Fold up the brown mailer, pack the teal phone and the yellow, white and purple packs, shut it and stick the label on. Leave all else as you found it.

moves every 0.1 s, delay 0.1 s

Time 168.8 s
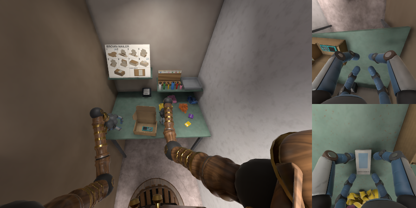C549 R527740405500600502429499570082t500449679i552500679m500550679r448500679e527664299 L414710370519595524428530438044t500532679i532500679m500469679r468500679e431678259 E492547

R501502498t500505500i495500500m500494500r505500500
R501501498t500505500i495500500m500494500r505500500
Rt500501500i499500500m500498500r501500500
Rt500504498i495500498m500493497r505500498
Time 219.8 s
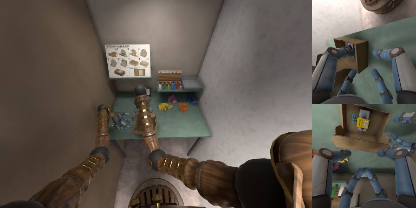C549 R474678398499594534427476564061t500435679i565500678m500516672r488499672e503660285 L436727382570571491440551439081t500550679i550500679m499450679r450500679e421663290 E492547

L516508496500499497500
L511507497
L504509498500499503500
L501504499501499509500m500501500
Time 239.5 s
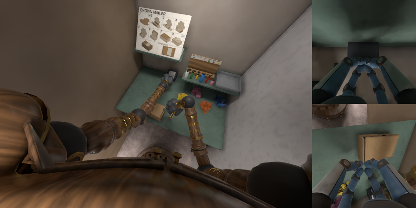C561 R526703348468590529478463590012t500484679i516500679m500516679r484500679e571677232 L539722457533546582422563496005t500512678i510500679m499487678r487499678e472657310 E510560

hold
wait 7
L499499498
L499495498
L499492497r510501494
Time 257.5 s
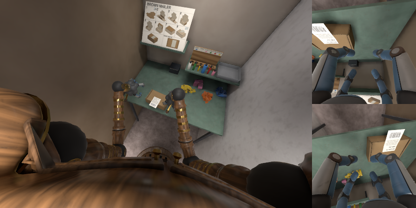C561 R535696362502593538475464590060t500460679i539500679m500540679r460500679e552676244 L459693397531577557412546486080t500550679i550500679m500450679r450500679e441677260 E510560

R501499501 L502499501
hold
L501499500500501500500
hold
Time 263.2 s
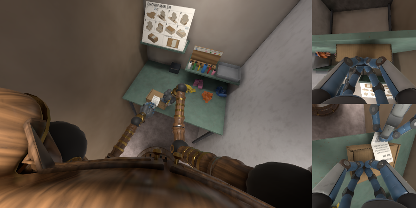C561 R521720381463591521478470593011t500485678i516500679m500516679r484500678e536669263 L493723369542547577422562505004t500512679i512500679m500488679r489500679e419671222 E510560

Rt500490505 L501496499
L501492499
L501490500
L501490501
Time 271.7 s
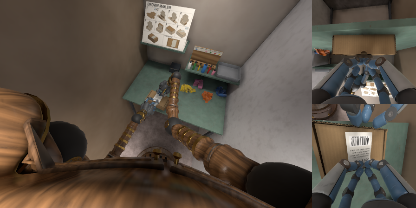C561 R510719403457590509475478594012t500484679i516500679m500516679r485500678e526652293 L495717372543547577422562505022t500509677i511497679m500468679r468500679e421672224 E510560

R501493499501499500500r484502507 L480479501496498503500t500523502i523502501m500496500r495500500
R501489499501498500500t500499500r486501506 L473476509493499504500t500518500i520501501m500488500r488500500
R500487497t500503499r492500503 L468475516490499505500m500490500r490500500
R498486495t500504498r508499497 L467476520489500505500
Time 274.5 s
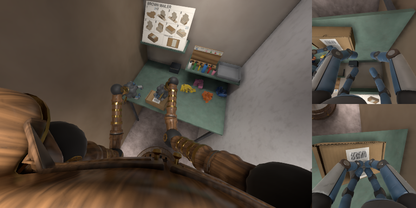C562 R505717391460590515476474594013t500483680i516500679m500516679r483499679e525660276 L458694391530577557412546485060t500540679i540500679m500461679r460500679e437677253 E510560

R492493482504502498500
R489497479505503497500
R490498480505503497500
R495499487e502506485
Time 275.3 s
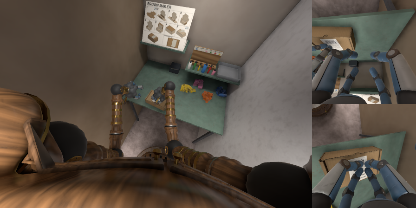C561 R500714382465591523478468592012t500484679i516500679m500516679r484500679e527667263 L458694391530577557412546485060t500540679i540500679m500461679r460500679e437677253 E510560

R500514499
R501514499
R501510498
R501508499
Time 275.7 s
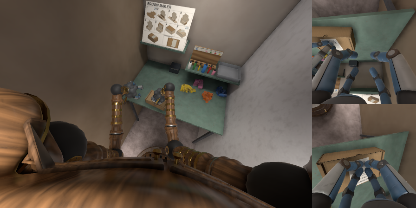C561 R500719382465591523478468592012t500484679i516500679m500516679r484500679e528667262 L458693391530577557412546485060t500540679i540500679m500461679r460500679e437677253 E510560

R500507499
R500507499
hold
Rt500495503r497498502
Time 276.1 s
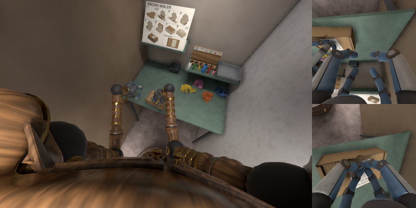C561 R500720383465591523478468592009t500488677i516500679m500516679r486502678e529668263 L458694391530576557412546485060t500540679i540500679m500461679r460500679e437678254 E510560

Rt500494504r496497502
R500503500t500490504i503500500m500503500r492497502
R500495499t500482504i509500500m500509500r485497502
R500485499t500474504i514500500m500514500r477497502
R500474498t500472501i517500500m500517500r477499500
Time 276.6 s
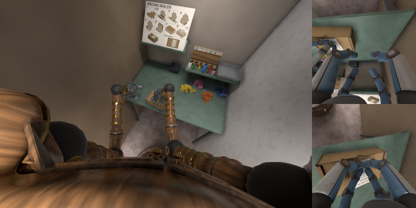C561 R500719383465591523478468592017t500482678i519500679m500519678r481499678e528668263 L458694391530577557412546485060t500540679i540500679m500461679r460500679e437678254 E510560

R503467496t500483499i517500500m500516500r485501500
R515469487502501496500t500496499r493502500e501501494
R527474479503502491500t500504499r499501500e510507484
R535479475504502489500e519512480
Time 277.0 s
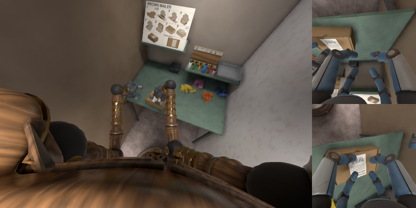C562 R503707380467591525478467592062t500456679i538500679m500537678r460499679e528668261 L458694391530577557412546485060t500540679i540500679m500461679r460500679e437677253 E510560

R539483473504503488500e525513478
R540484472504503488500t500501500e528512478
R540484472504503487500
R540484472504503487500
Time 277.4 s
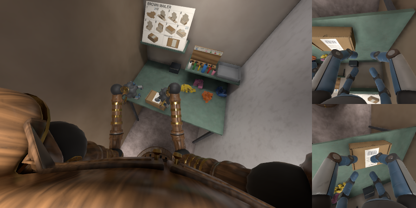C561 R519699369485593532476465590059t500460679i540500679m500539678r460500679e540674251 L458693391530577557412546485060t500540679i540500679m500461679r460500679e437678254 E510560

R537485474504503488500
R523491483502502492500
R509497494
hold
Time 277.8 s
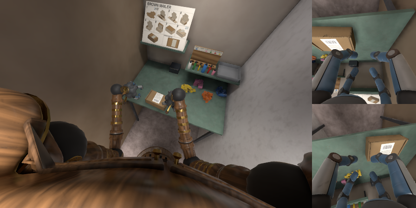C561 R533693360501592538474463589059t500460679i540500679m500539678r460500679e553677243 L458693391530577557412546485060t500540679i540500679m500461679r460500679e437678254 E510560

hold
hold
hold
hold
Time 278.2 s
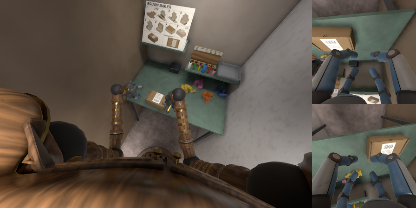C561 R534693359502593538474464590059t500460679i540500679m500539678r460500679e553677243 L458694391530577557412546485060t500540679i540500679m500461679r460500679e437677253 E510560

hold
hold
hold
hold
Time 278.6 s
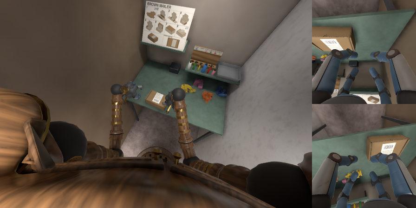C561 R534693359502593538474464590059t500460679i540500679m500539678r460500679e552677243 L458693391530577557412546485060t500540679i540500679m500461679r460500679e437678254 E510560

hold
hold
hold
hold
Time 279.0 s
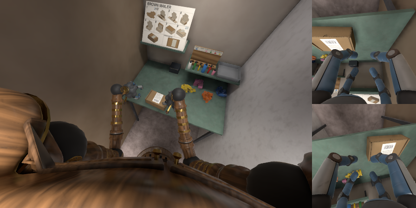C561 R534693359502593538474464590059t500460679i540500679m500539678r460500679e552677243 L458693391530577557412546485060t500540679i540500679m500461679r460500679e437678254 E510560

done
